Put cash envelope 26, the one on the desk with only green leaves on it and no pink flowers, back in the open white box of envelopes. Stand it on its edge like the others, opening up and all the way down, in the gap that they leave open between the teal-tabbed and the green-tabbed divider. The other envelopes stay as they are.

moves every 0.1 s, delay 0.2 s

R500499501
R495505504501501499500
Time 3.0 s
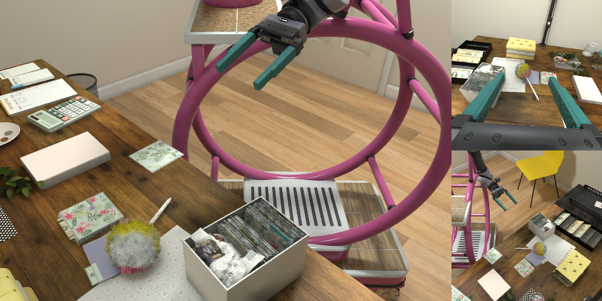C536 R508579404434538435429497571080e535461468

R486514508502503496500
R475524513504505493500
R468531517506506491500
R464535520506506490500
R463536521506506490500
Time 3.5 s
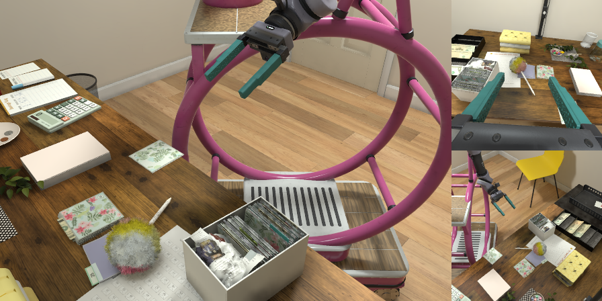C536 R499588409433547442434499575080e528463463

R463537521507507490500
R463536520507507490500
R463536520506507490500
R463536521506507490500
R464537521507507489500
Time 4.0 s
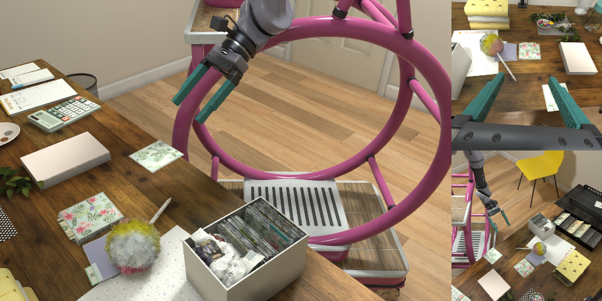C536 R479607419437564456443501582080e509470456

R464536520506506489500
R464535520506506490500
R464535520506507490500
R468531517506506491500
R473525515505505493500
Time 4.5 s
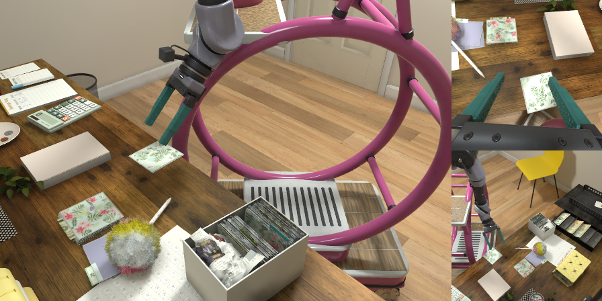C536 R460626429446579471454501589080e485480452

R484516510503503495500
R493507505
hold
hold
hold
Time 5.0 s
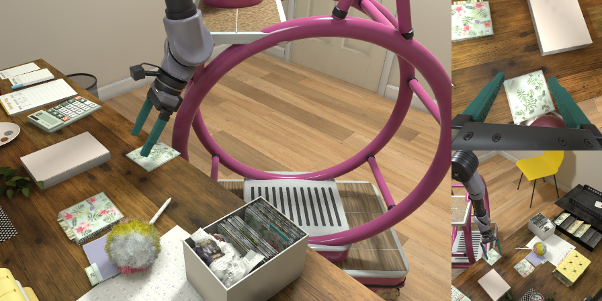C536 R452634434450584477459500591080e475484453

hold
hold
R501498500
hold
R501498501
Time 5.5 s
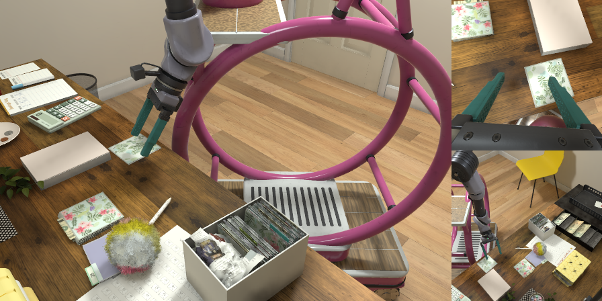C536 R452634434450584477459500591080e475484453

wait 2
R492502504500502499500
R484505508501504498500
R475508512501505497500
R472509514501506496500
R470511515501506496500
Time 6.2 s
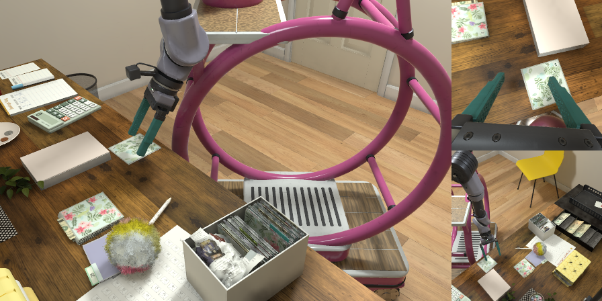C536 R448635436451585480462500592080e469485455

R473512513501506496500
R481513510501504497500e485511503
R490513506501503499500e492512498
R499510502e497510497
R502506501500500500500e498507498
